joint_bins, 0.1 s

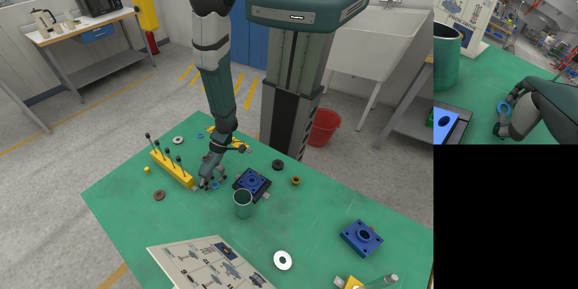R joints -6 91 95 -46 23, 516 74 0, 5 24 -97, 98 -22 0, 15, tips 17 25 107, 17 67 108, 6 44 65. Torso joints 937. Base. Camera 751 415 645, -43 -54 -72, -70 70 -11

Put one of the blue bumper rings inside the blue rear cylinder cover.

128 126 131 127 128 0 128 128 128 128 128 128 128 128 128 128 128 128 128
